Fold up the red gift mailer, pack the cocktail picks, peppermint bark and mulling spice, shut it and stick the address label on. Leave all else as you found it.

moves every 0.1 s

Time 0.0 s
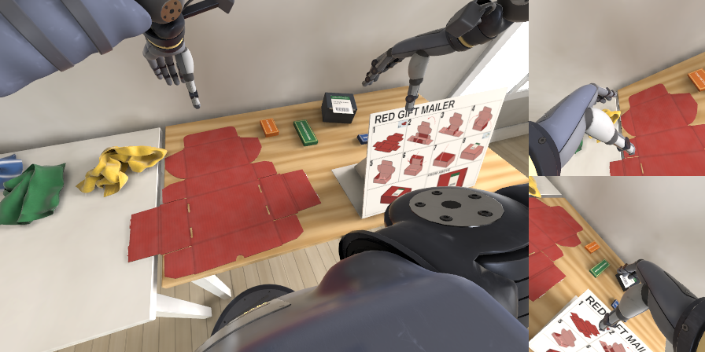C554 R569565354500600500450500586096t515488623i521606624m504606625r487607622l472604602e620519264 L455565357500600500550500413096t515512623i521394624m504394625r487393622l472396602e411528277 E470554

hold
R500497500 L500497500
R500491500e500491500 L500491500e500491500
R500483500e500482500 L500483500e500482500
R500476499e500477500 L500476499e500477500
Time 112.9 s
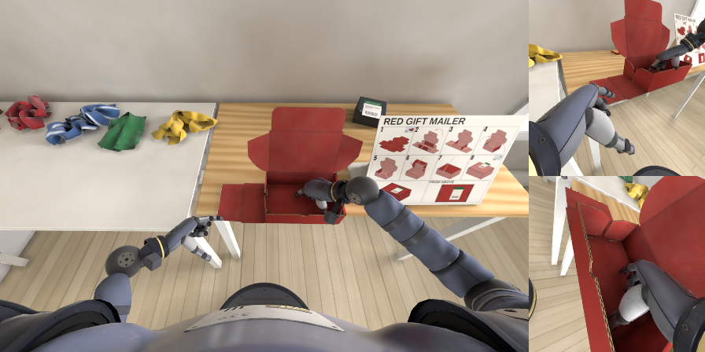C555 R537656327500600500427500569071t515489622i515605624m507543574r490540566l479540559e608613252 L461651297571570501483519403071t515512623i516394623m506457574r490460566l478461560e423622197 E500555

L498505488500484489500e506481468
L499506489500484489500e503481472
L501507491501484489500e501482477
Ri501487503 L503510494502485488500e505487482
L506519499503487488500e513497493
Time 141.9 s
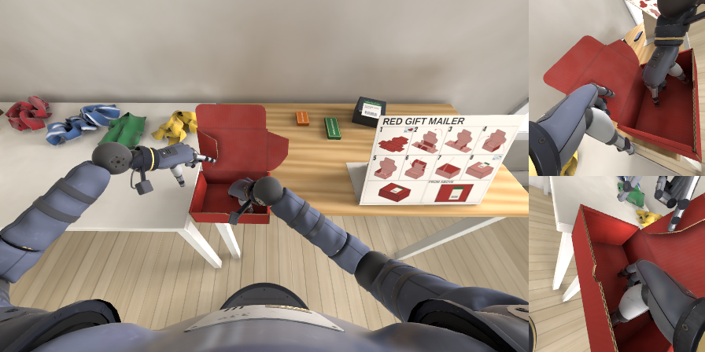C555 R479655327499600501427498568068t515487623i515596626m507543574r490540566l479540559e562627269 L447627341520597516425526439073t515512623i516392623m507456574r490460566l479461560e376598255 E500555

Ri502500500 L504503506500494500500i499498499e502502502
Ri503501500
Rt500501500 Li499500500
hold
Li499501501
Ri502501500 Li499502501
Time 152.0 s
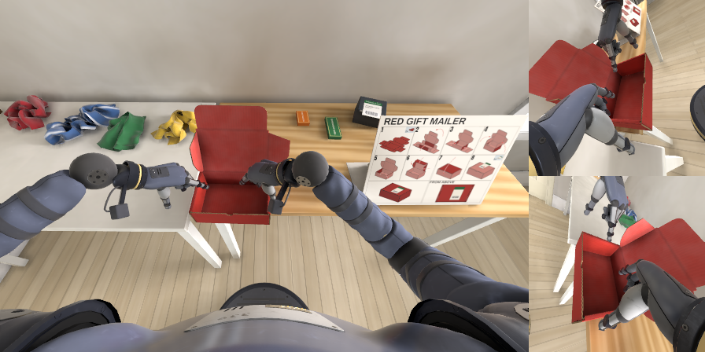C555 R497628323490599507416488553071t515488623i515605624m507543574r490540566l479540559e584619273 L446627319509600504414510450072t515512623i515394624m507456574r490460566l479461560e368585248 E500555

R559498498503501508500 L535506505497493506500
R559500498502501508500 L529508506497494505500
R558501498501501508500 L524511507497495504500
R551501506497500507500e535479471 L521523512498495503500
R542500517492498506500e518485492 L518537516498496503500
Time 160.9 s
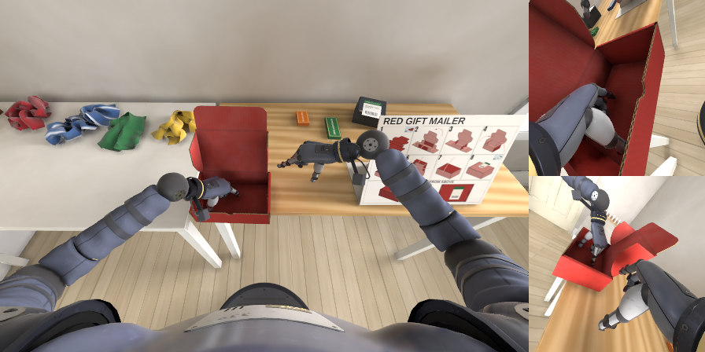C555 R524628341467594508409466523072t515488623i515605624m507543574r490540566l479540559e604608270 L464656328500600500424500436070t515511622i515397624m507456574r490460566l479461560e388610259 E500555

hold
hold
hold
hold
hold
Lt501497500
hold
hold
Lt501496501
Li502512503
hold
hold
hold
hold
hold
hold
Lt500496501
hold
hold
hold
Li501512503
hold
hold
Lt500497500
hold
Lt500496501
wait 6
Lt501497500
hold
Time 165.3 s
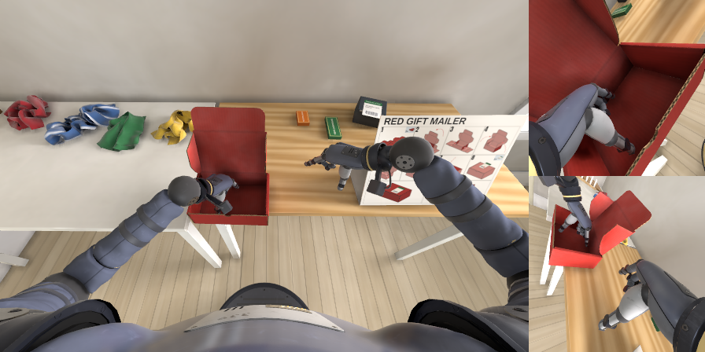C555 R543620332485598511424482562072t515488623i515605624m507543574r490540566l479540559e619598256 L468652331502600500456501410071t515512623i515395624m507456574r490460566l479461560e396617256 E500555

R519492491497514495500 L508500506502482500500
R512495495498508496500 L507501508502486500500i500499500
L504502510501491500500
R500501500500500500500 L503501517501495500500
L501501524500497500500
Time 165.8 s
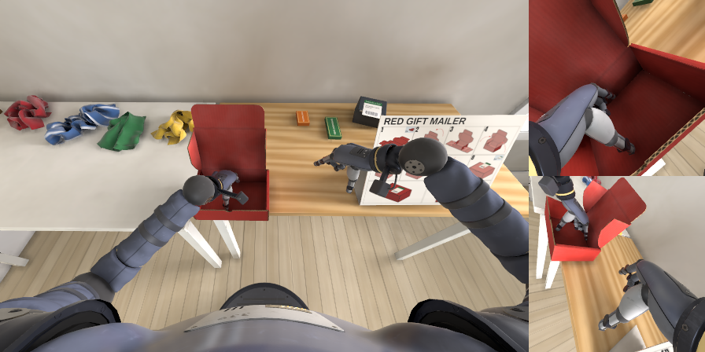C555 R547618330490599510430486570072t515488623i515605624m507543574r490540566l479540559e623595254 L471653337502600503474503403070t515512623i515396624m507456574r490460566l479461560e406623257 E500555

L501501529500498500500
L501500530i500497499
L501500528500499500500
L500499524
L499498514501501500500
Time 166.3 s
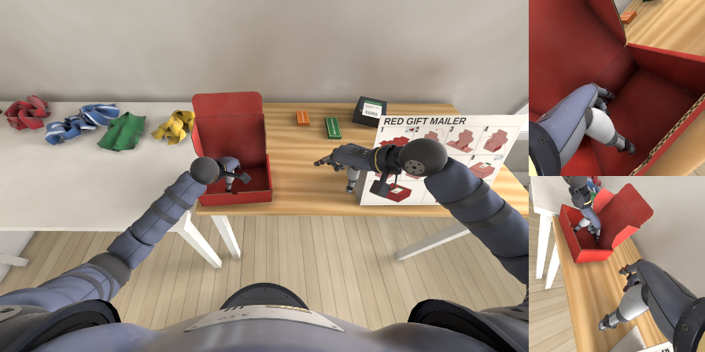C555 R547619330490599510430486570072t515488623i515605624m507543574r490540566l479540559e623595253 L471653351501600502476503403071t515512623i515395624m507456574r490460566l479461560e412622267 E500555

L498495505501503500500
L496487496500506500500
L495476492500509500500
L496465491500508500500i500501500
L497456494500505500500
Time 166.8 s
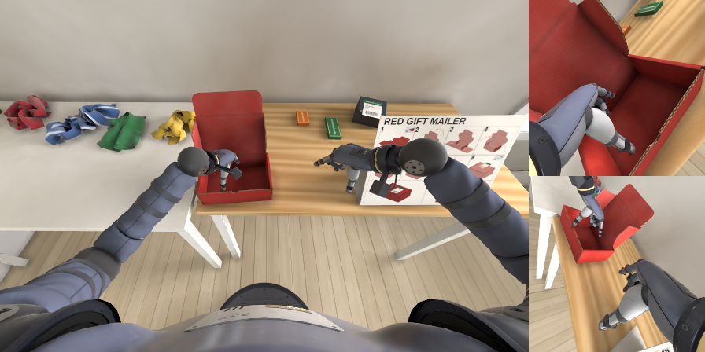C555 R547619330490599510430486570072t515488623i515605624m507543574r490540566l479540559e623595254 L469641349502600503465503406071t515512623i515395624m507456574r490460566l479461560e407618269 E500555

L496455493500502499500
L492460490499500498500i500499500
L477468484497495494500
L462474480495490489500
L454478476495488486500
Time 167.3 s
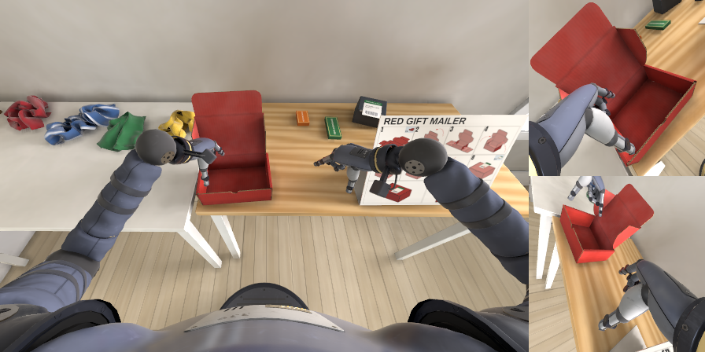C555 R547619330490599510430486570072t515488623i515605624m507543574r490540566l479540559e622595253 L458622341513599499474503404072t515512623i515394624m507456574r490460566l479461560e398614268 E500555

L453478474496488486500
L453476474496488486500
L454475474496488486500
L455475474497488486500
L455476474498488486500e488494453
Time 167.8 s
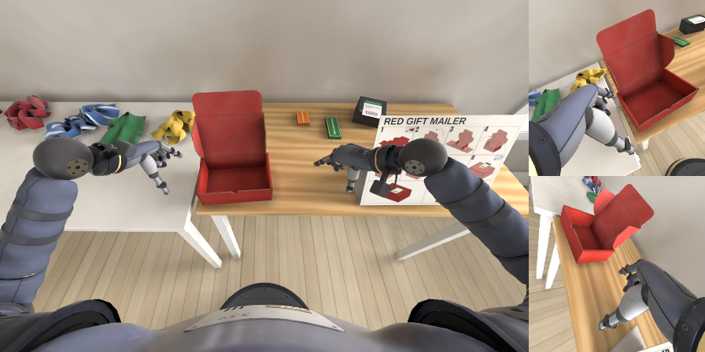C555 R547619330490599510430486570072t515488623i515605624m507543574r490540566l479540559e623595253 L434609327538592500496502400071t515512623i515394624m507456574r490460566l479461560e382608245 E500555

L454476474499488486500e498501455
R500500500 L454476473499487486500e506506459
L454476473500487486500
L455477473501488486500
L459480476501489487500
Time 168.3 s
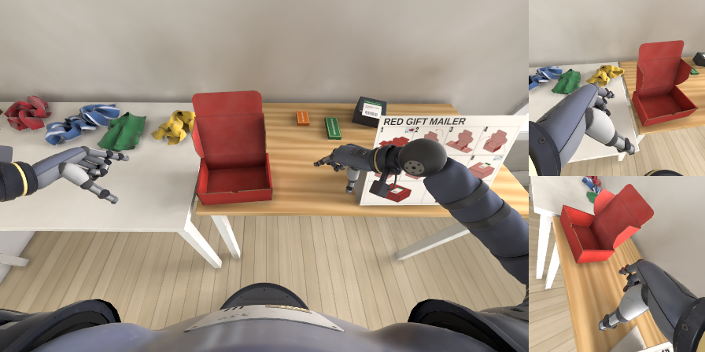C555 R547619330490599510430486570072t515488623i515605624m507543574r490540566l479540559e623595253 L411596314559580512519501402071t515512623i515394624m507456574r490460566l479461560e385610225 E500555

L465483479501491489500
L479490488500494493500
L492497496
hold
hold
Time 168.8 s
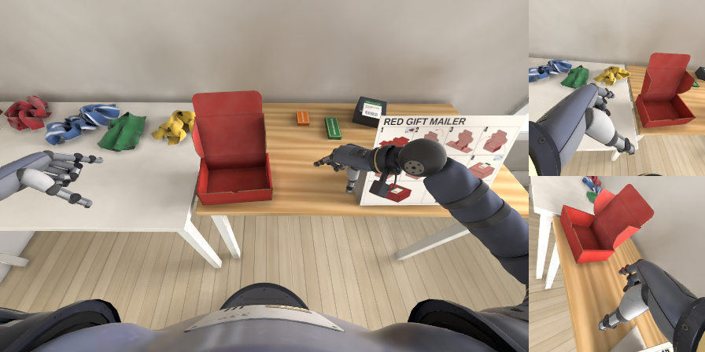C555 R547619330490599510430486570072t515488623i515605624m507543574r490540566l479540559e622595253 L404592309565574517526499403071t515512623i515394624m507456574r490460566l479461560e388612221 E500555

hold
hold
R500499499
R501499498 L500499499
hold
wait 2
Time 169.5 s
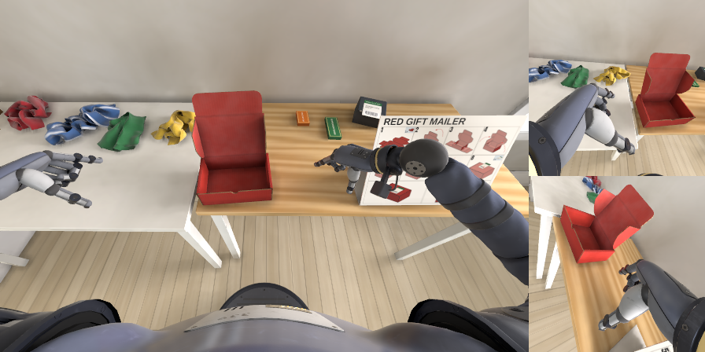C555 R548619330490599510430486570072t515488623i515605624m507543574r490540566l479540559e623595253 L404592309565574517526499403071t515512623i515394624m507456574r490460566l479461560e388612221 E500555

hold
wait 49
R500496500 L500497500
R500489500e499492501 L500490500e500491501
R500481500e499483501 L500481500e500482501
R500476500e500478501 L500475500e499477501
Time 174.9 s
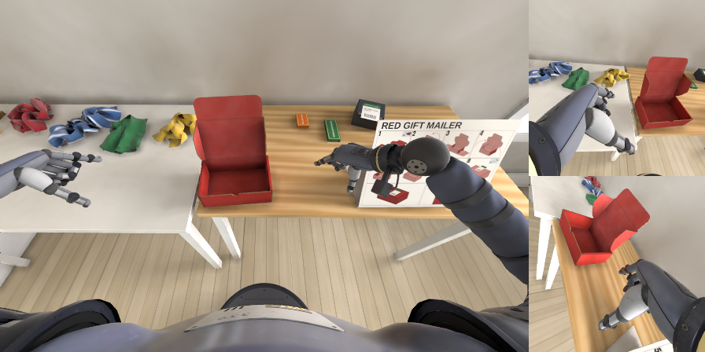C555 R548618330490599510430486570072t515488623i515605624m507543574r490540566l479540559e623596253 L404591309565574517526499403071t515512623i515394624m507456574r490460566l479461560e387613221 E500555

R500475499e500478502 L500475499e498477501
R500477500e500479501 L500478500e499479500
R500482500e500480500 L500482500e502481499
R500489500e499484498 L500489500e505486497
hold
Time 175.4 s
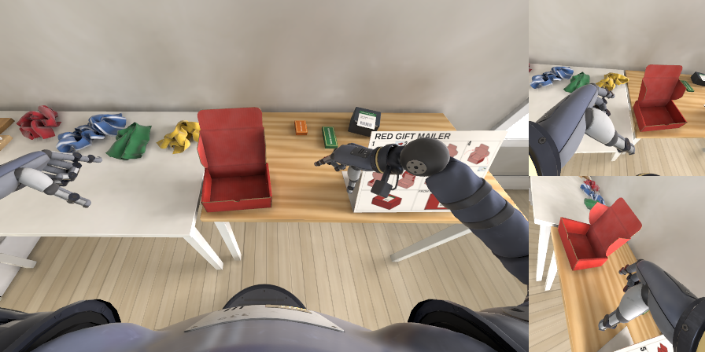C555 R548618330490599510430486570072t515488623i515605624m507543574r490540566l479540559e623596253 L404592309565574517526499403071t515512623i515394624m507456574r490460566l479461560e388613221 E500555

hold
hold
hold
hold
hold
hold
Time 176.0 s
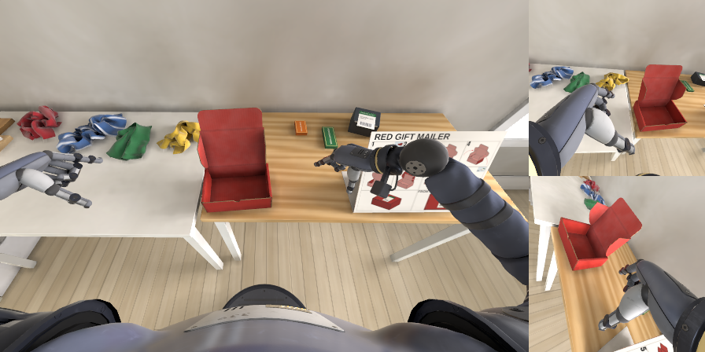C555 R548618330490599510430486570072t515488623i515605624m507543574r490540566l479540559e623595253 L404592309565574517526499403071t515512623i515394624m507456574r490460566l479461560e388612221 E500555

B501500495
B502500487
B504500477
B505500469
L501500501 B507500460
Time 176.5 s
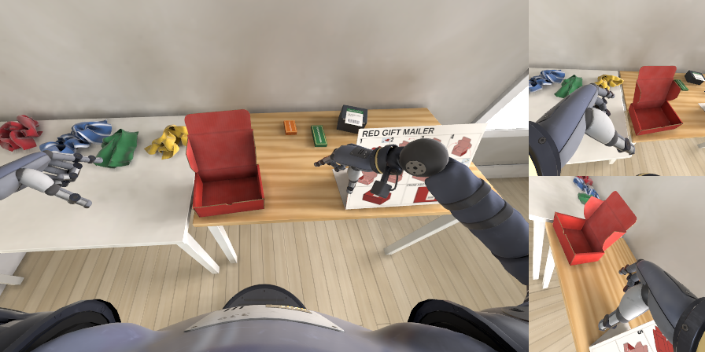C555 R548618330490599510430486570072t515488623i515605624m507543574r490540566l479540559e622595255 L404592309565574517526499403071t515512623i515394624m507456574r490460566l479461560e388612219 E500555

R501500500 L501500501 B508500452
R501500500500501500500 B510500444
B511499438
R501500500 L501499501500501500500 B512499432
B512499428
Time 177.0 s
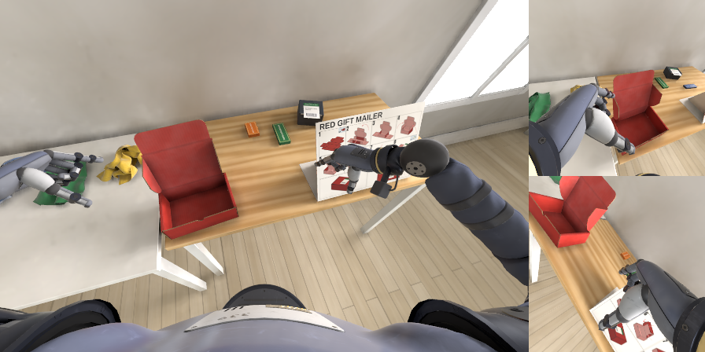C555 R548618330490599510430486570072t515488623i515605624m507543574r490540566l479540559e622595255 L405591310565574516525499403071t515512623i515394624m507456574r490460566l479461560e388612218 E500555

B513499424
R501500499 B514499420
B515499417
B514499416
B514499416
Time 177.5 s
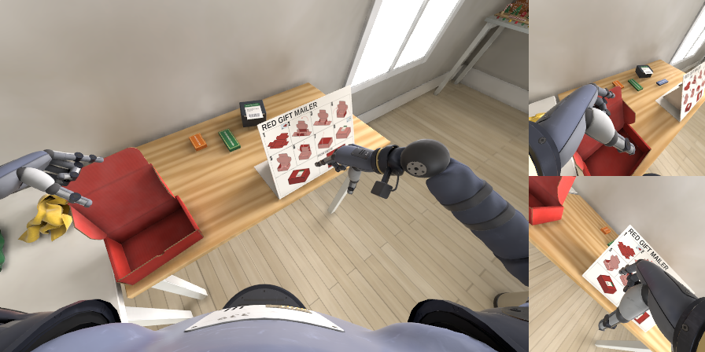C556 R548618330490599510430486570072t515488623i515605624m507543574r490540566l479540559e622595255 L404592309565574516525499403071t515512623i515394624m507456574r490460566l479461560e388612217 E500555

B514499418
B514499420
B513499423
B513499427
B512499432
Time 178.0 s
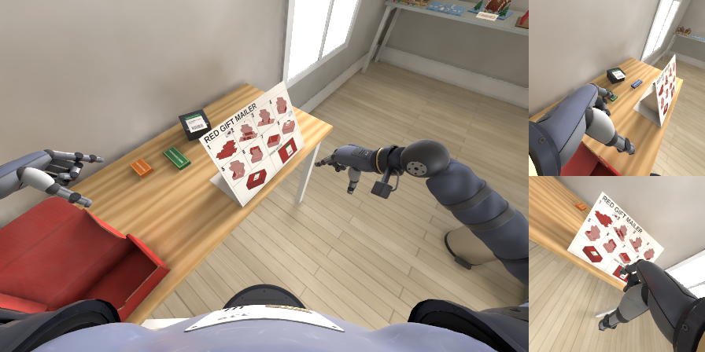C555 R548618330490599510430486570072t515488623i515605624m507543574r490540566l479540559e622595255 L404591310565574516525499403071t515512623i515394624m507456574r490460566l479461560e387612218 E500555

B511499438
L500500499 B509499445
R499500500 B508499453
B506499460
L499500499 B505499469
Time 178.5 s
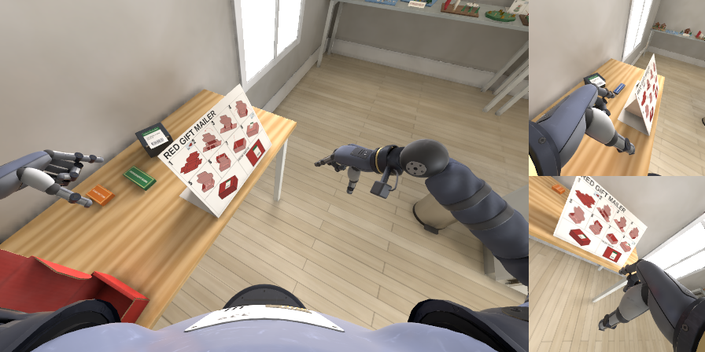C556 R548618330490599510430486570072t515488623i515605624m507543574r490540566l479540559e622595254 L404592309565574516525499403071t515512623i515394624m507456574r490460566l479461560e387612220 E500555

B504499478
B502499487
R499499500 L499500499500499500500
hold
hold
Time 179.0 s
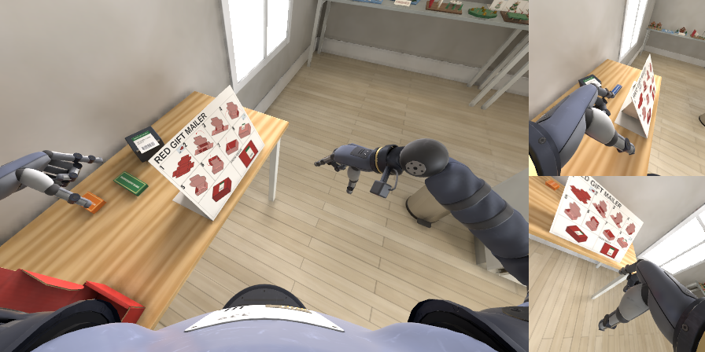C555 R548618330490599510430486570072t515488623i515605624m507543574r490540566l479540559e623595253 L404592309565574517526499403071t515512623i515394624m507456574r490460566l479461560e388612221 E500555

hold
hold
B500500500
hold
hold
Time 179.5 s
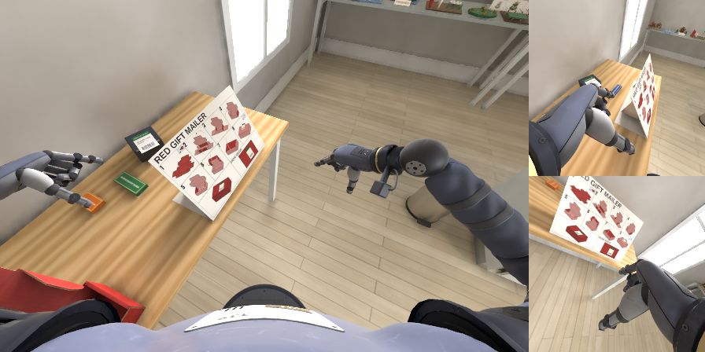C555 R548618330490599510430486570072t515488623i515605624m507543574r490540566l479540559e623595253 L404592309565574517526499403071t515512623i515394624m507456574r490460566l479461560e388612221 E500555

hold
hold
hold
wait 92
L493512501499495502500t500491501i500504501
L486525502499490504500i500512502
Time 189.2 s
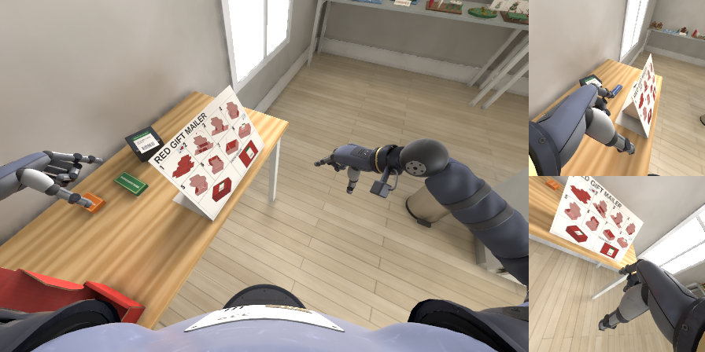C555 R548618330490599510430486570072t515488623i515605624m507543574r490540566l479540559e623595253 L403593309563575518528499404069t515510624i515395624m507456574r490460566l479461560e389613220 E500555

L481533502498487505500t500492501i500508501
L480536503498486506500t500494500i500506500
L484537509498485507500t500497500i500501500
L490536518497484507500t500487501i500512501m500500499r500500499l500500499
L499530528496483506500t500498500i500503500m500500501r499500500
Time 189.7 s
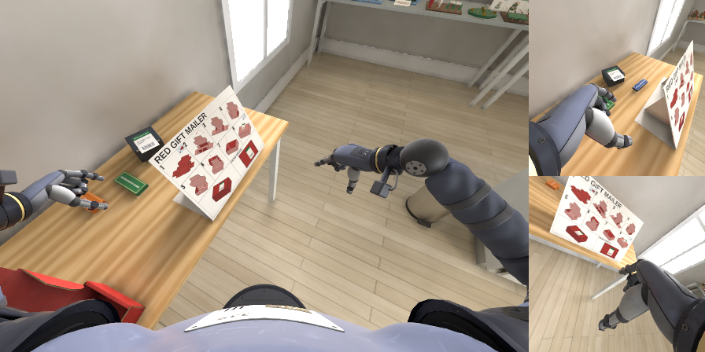C555 R548618330490599510430486570072t515488623i515605624m507543574r490540566l479540559e623595253 L394612314549582529552499415050t515497625i515408626m507456574r490460566l479461560e398618214 E500555

L506524535496484506500t500489500i500510500m500500499r500500499l500500499
L511519539496485505500t500504499i500496499m500500501r500500501l500500501
L512517540496485505500e509512539
L511517539498486504500e514513540
L509518538499487503500t500503500e517511536
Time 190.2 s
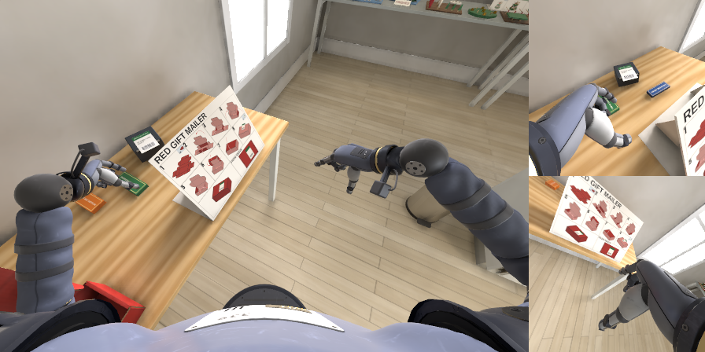C555 R548618330490599510430486570072t515488623i515605624m507543574r490540566l479540559e623595253 L398624334533588535573499432049t515497624i515409625m507456574r490460566l479461560e402624231 E500555

L505520537502489500500l500500499e518510529
L501521535505491498500
L496523533507492496500
L493522532509493495500
L492523531510494494500
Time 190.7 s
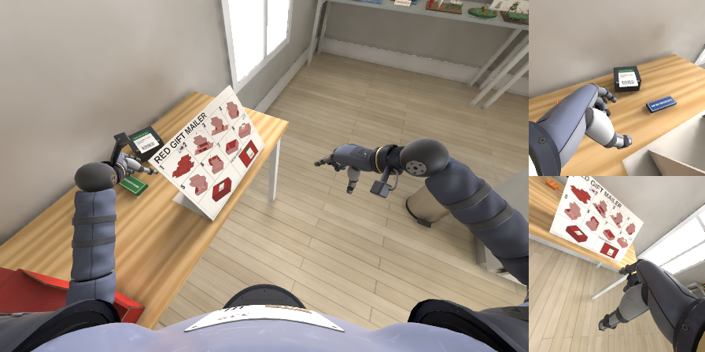C555 R548618330490599510430486570072t515488623i515605624m507543574r490540566l479540559e623595253 L398635354531583547583500445051t515498624i515408625m507456575r490460567l479461559e412628243 E500555

L492523531510494494500
L493523531510495494500
L496523531508498495500
L500523529505501497500
L504522528502504499500
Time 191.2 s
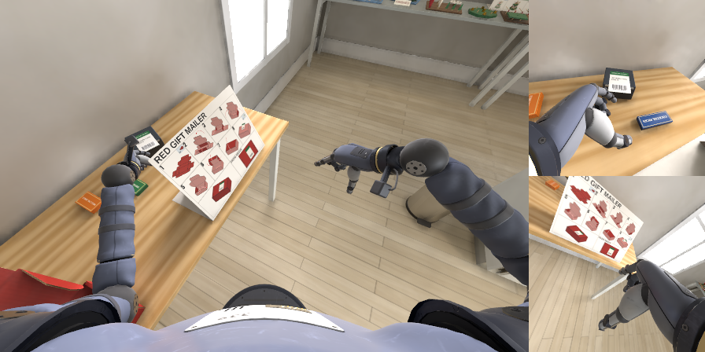C555 R548618330490599510430486570072t515488623i515605624m507543574r490540566l479540559e623595253 L397646371535572559586500449051t515498624i515408625m507456575r490460567l479461559e418629252 E500555

L508521526500507500500
L510519525499510501500
L510518523498510502500
L509515520498509502500
L506510512
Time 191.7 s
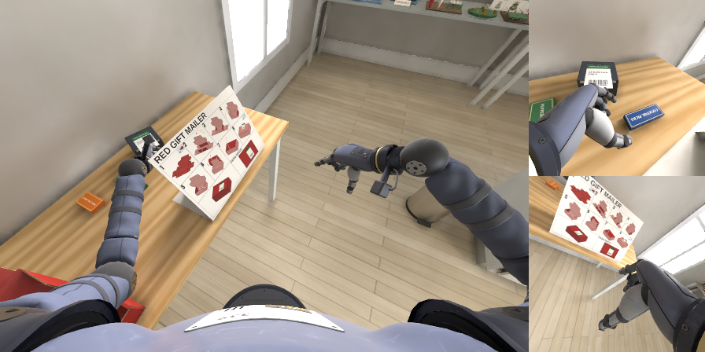C555 R548618330490599510430486570072t515488623i515605624m507543574r490540566l479540559e623595253 L402657383543574552577500436051t515498624i515408625m507456575r490460567l479461559e415624263 E500555

hold
hold
L500499499500500500500
hold
hold
hold
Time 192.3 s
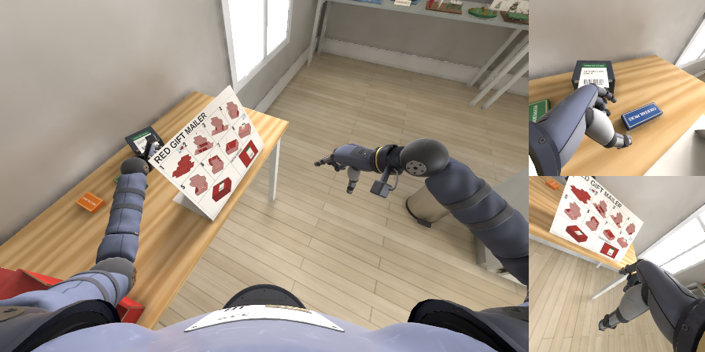C555 R548618330490599510430486570072t515488623i515605624m507543574r490540566l479540559e623595253 L403657384544574551576500435051t515498624i515408625m507456575r490460567l479461559e414624264 E500555

hold
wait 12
L505505508499503500500
L510511516499506501500
L511514521499508501500
L511515520498507501500
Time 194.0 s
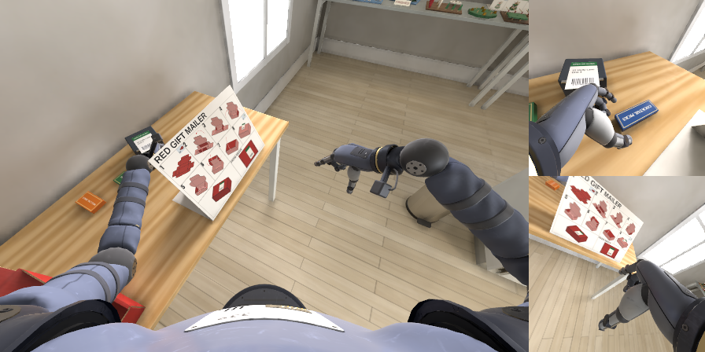C555 R548618330490599510430486570072t515488623i515605624m507543574r490540566l479540559e623595253 L406661390547575546571500429051t515498624i515408625m507456575r490460567l479461559e414621271 E500555

L509514516499505501500
L508515511500503501500
L506515508
L504514506
L502509503
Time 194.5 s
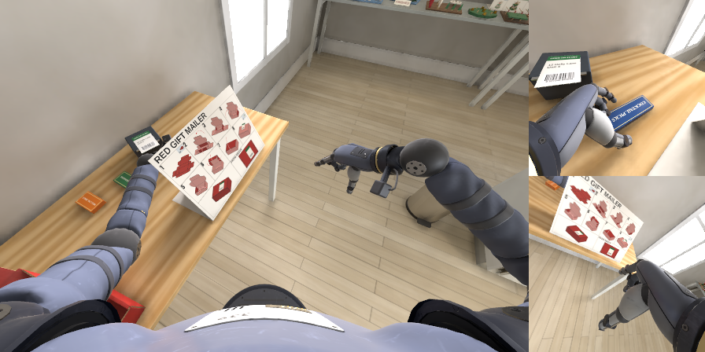C555 R548618330490599510430486570072t515488623i515605624m507543574r490540566l479540559e623595253 L410669396548576543567500426051t515498624i515408625m507456575r490460567l479461559e416616279 E500555

hold
hold
hold
hold
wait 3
Lt500494500i500507500
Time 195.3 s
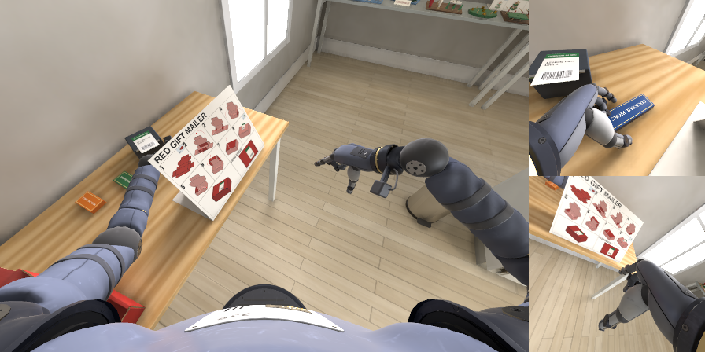C555 R548618330490599510430486570072t515488623i515605624m507543574r490540566l479540559e623595253 L410670396548576543567500426051t515498624i515408625m507456575r490460567l479461559e416616279 E500555

hold
Lt500494500i500507500
Lt500495500i500506500
Lt500495500i500506500
Lt500496500i500506500
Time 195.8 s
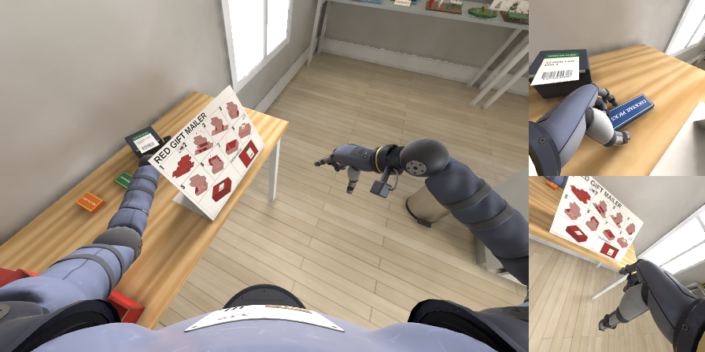C555 R548618330490599510430486570072t515488623i515605624m507543574r490540566l479540559e623595253 L410670396548576543567500426037t515490624i515419625m507456575r490460567l479461559e416616279 E500555

Lt500496500i500505500
Lt500496500i500504500
Lt500496500i500504500
Lt500496500i500504500
Lt500496500i500504500
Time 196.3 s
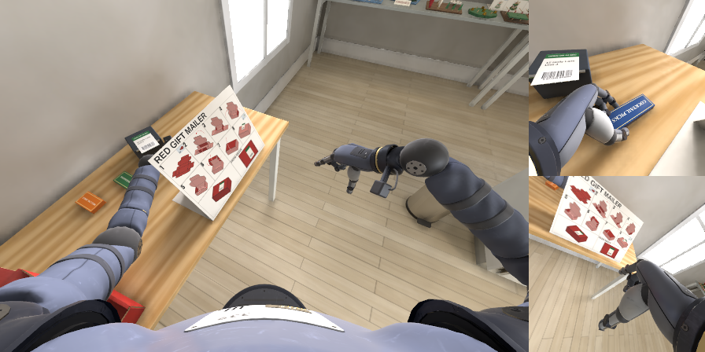C555 R548618330490599510430486570072t515488623i515605624m507543574r490540566l479540559e623595253 L410670396548576543567500426028t515484624i515426625m507456575r490460567l479461559e416616279 E500555

Lt500501500i500499500
Lt500494499i500505499m500500499r500499499
Lt501488498i501511498m500500497r500500497l501500498
Lt501484497i501515497
Lt501486498m500500497r500500497l501500497
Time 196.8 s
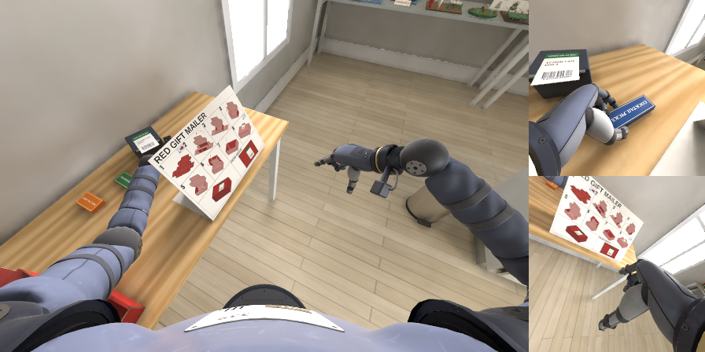C555 R548618330490599510430486570072t515488623i515605624m507543574r490540566l479540559e623595253 L410670396548576543567500426024t515482624i515428625m507456572r490460564l479461558e416616279 E500555

Lt501485498i502515497m500500497r500500497
Lm500500497r500500497l501500497
Lm500500497r500500497
Lm500500497r500500497l500500498
hold
Lm500500497r500499497l500499498
hold
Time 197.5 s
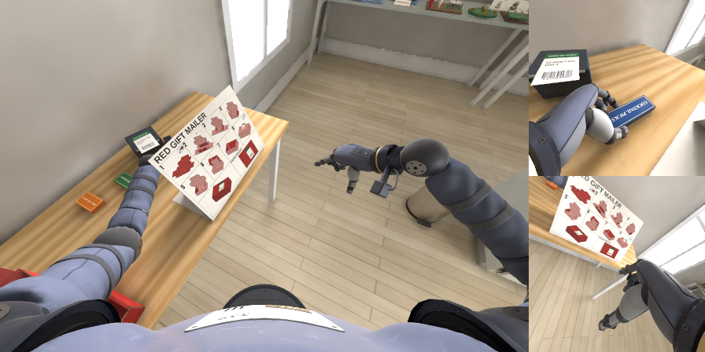C555 R548618330490599510430486570072t515488623i515605624m507543574r490540566l479540559e623595253 L410670396548576543567500426024t515481624i516428625m507456565r491460558l479460553e416616279 E500555

Lm500500497
Lm500499498r499499499l500499499
hold
hold
Lr500498499l500499499
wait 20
Lt502485498
hold
hold
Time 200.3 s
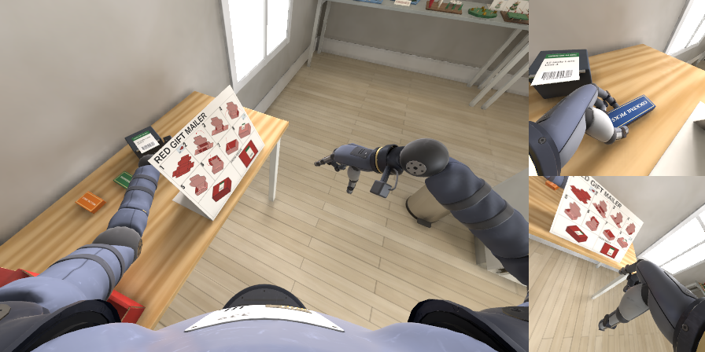C555 R548618330490599510430486570072t515488623i515605624m507543574r490540566l479540559e623595253 L410670396548576543567500426024t515481625i516428625m507455563r490457556l478458551e416616279 E500555

hold
hold
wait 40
L498490497
L495480492
L492472485500498500500
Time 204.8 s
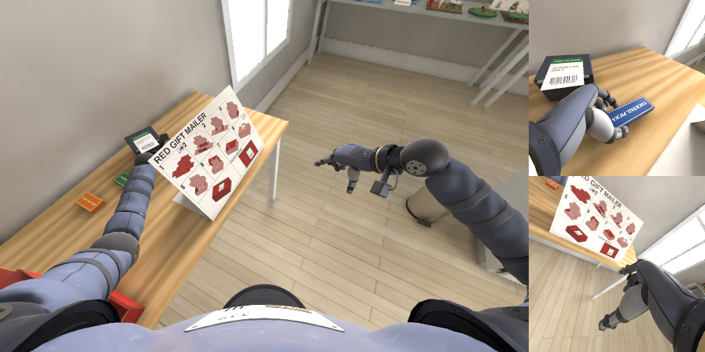C556 R548618330490599510430486570072t515488623i515605624m507543574r490540566l479540559e623595253 L409665394547577543567500426024t515481625i516428625m507455563r490457556l478458551e415618277 E500555

L490470477500496499500e489511471
L488469468502493499500
L485470461502490498500
L484470457502489498500
L485469457502489498500
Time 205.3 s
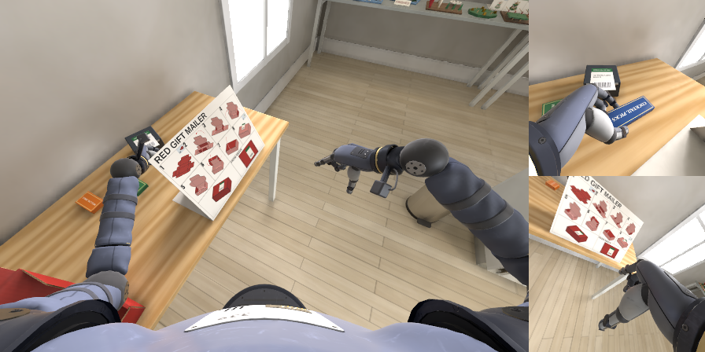C555 R548618330490599510430486570072t515488623i515605624m507543574r490540566l479540559e623595253 L401649375541574553578500438024t515481625i516428625m507455563r490457556l478458551e412625257 E500555

L488470456502490498500
L492472455501492499500
L500475454497497502500
L508477453494503504500
L513480453493507505500e483493466
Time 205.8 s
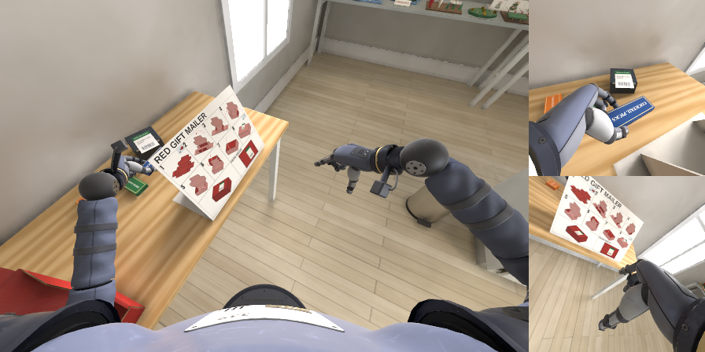C555 R548618330490599510430486570072t515488623i515605624m507543574r490540566l479540559e623595253 L400635351535577552582501443024t515481625i516428625m507455563r490457556l478458551e412628238 E500555

L513483452493510505500
R502500497500501500500 L507485451495513503500
R505501494500502500500 L500486450497516500500
R508500492500503500500 L494487449499518499500
R508500491500503500500 L491488449501519498500
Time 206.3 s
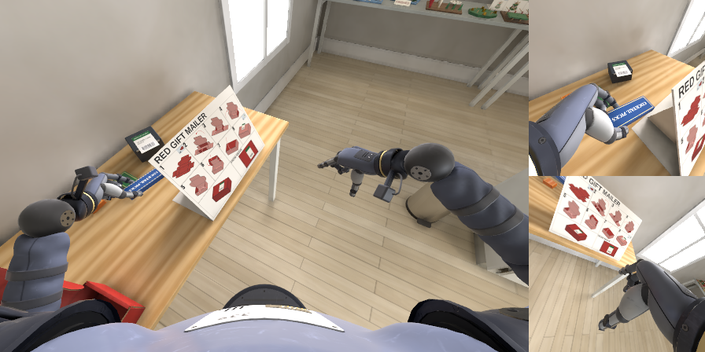C555 R550619328490599510433486573072t515488623i515605624m507543574r490540566l479540559e624593250 L401627324544582538565500424024t515481625i516428625m507455563r490457556l478458551e400619214 E500555

R509501491500503500500 L491487451502520497500
R509501491500503500500 L494486456502519497500
R509501491500503500500 L506483469502519497500
R509502491500503500500 L520481484501519496500
R509502492500503500500 L533479500501518495500
